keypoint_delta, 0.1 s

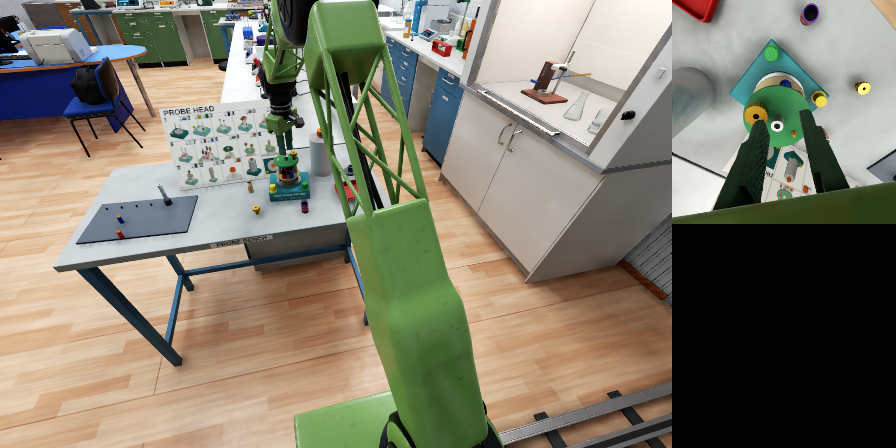R -172 499 889, 0 100 0, -43 0 -90, 33. Base. Camera 679, 0 69 73, 100 0 0

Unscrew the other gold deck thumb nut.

R513500514512500493490501507 B500500500
